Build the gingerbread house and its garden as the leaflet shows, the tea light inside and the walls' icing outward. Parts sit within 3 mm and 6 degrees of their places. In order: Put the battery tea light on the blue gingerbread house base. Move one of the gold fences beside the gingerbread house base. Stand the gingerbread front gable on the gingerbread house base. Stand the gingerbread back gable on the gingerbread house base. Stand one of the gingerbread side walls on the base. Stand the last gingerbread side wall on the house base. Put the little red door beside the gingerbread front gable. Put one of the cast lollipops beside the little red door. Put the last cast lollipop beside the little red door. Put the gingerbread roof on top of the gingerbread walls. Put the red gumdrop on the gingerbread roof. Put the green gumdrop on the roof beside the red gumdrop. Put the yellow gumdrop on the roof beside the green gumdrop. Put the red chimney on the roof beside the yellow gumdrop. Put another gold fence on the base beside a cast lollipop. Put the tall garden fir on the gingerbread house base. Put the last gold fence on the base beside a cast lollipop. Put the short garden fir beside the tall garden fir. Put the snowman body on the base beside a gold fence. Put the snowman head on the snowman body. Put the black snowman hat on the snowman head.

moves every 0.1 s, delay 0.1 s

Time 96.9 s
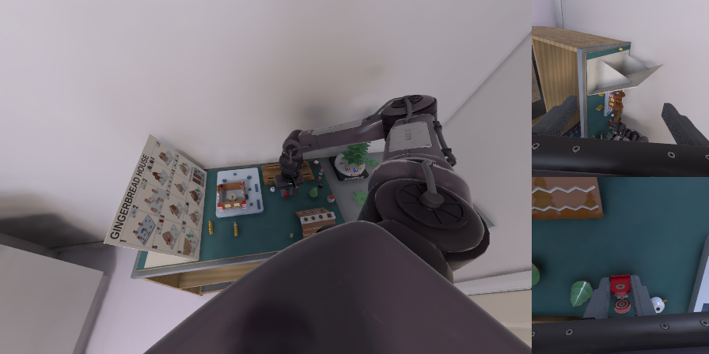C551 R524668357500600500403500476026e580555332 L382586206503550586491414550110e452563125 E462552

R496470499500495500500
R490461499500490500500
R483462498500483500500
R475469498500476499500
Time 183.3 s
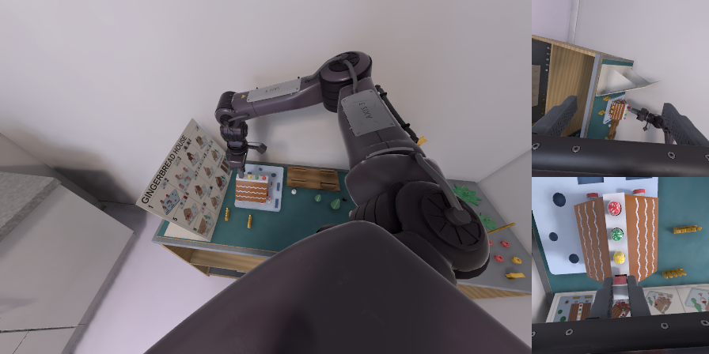C551 R477639362500600500489500401018e542540343 L382586206503550587490414550110e453563125 E462552

R502505500
R502504500
R502502500
R501501499
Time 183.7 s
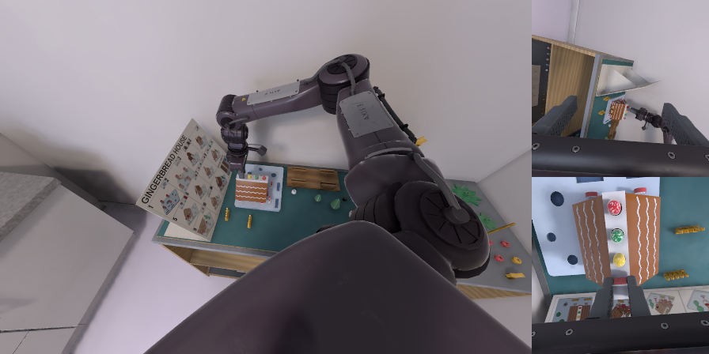C551 R477641363500600500489500401018e542541343 L382586206503550587490414550110e453563125 E462552

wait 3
R502501500500500500510
R502501500500500500508
hold
hold
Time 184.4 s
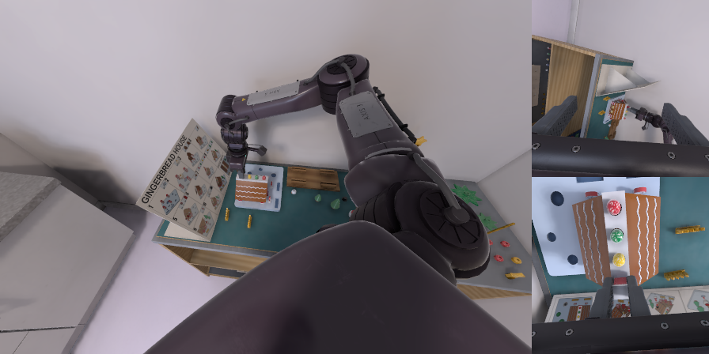C551 R477641363500600500489500401021e541541343 L382586206503550587490414550110e453563125 E462552

hold
R501499499
R501495499
R501488499
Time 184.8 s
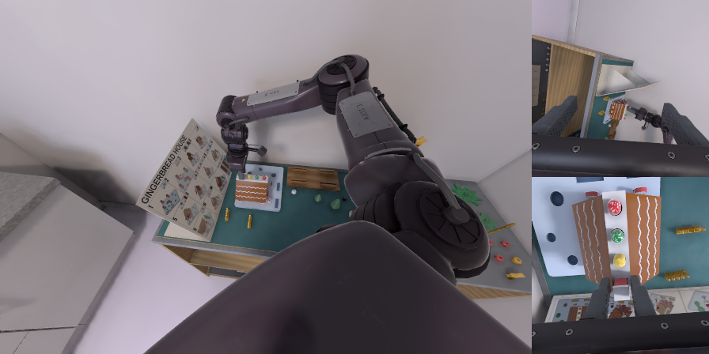C551 R477641362500600500489500401026e542541343 L382586206503550587490414550110e453563125 E462552

R499480496
R495474488500499500500e497485498
R489479479500498500540
R483494469500497500500
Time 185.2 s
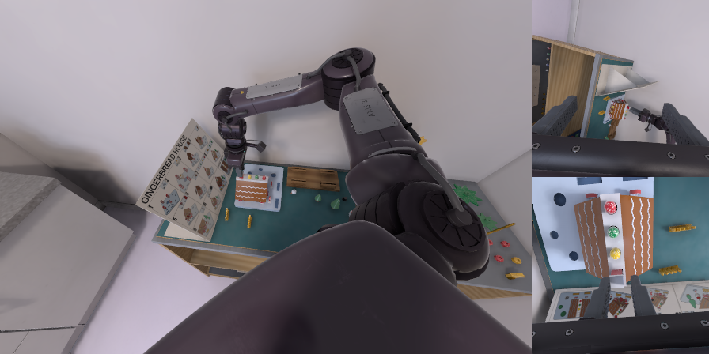C551 R475632359500600501490501400026e541536342 L382586206503550586491414550110e453563125 E462552

R481511465500496500500
R482527468500497500500
R484538471499497500500
R486544473499497500500
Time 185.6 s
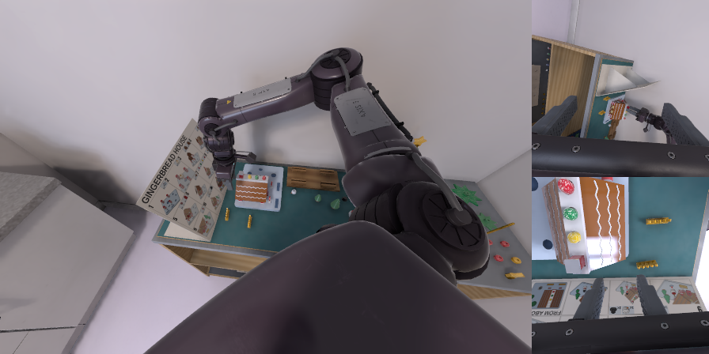C551 R466640345500600500495500400056e532542342 L382586206503550587490414550110e453563125 E462552

R488544476500497501500e476522497
R490541479
R493534485500499500500
R497524492500499500500
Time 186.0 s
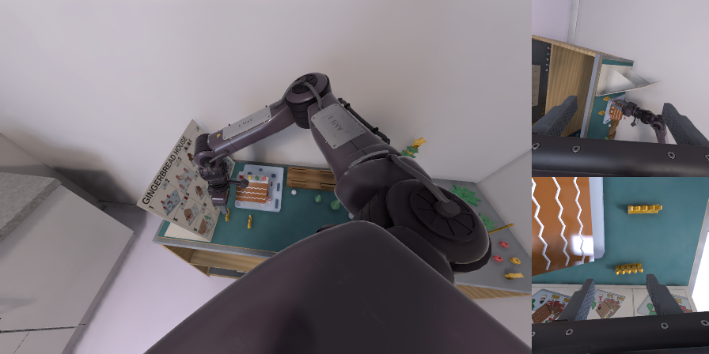C551 R461658336500600500498500400066e525550341 L382587206503550586490414550110e453564125 E462552

R499512497
R501504499
hold
hold
